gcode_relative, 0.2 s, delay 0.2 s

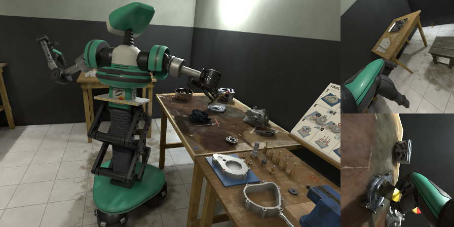R 388 -530 84, -26 -70 -67, 94 -35 1, 37, tips 15 20 125, 21 71 125, 4 71 125, -13 66 122, -28 67 109. L 242 677 228, 0 0 -100, -100 0 0, 96, tips 15 12 123, 21 -106 124, 4 -106 125, -13 -107 122, -28 -104 102. Base. Camera -1135 -584 581, 89 22 -39, 27 -96 6

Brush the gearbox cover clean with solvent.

T1 G91 G1 X-5.7 Y-18.3 Z-12.1 A0.0 B0.0 C0.0 S22.2
